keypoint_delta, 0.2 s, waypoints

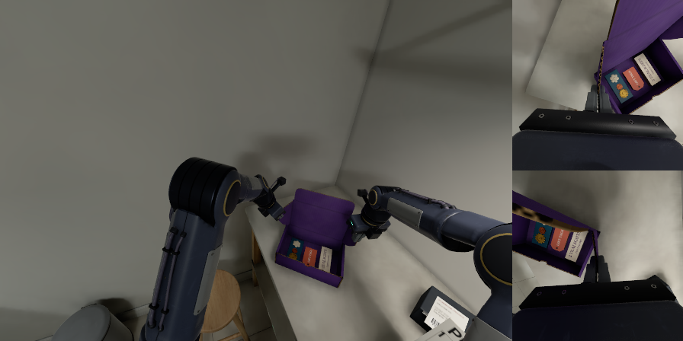R 354 586 424, -1 99 15, 99 0 10, 2. L 93 588 534, 43 86 27, 52 0 -85, 2. Base. Camera 761, 0 57 82, 100 0 0

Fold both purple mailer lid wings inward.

R486501495512500508504499502 L511501480488500523488499513 B500500500
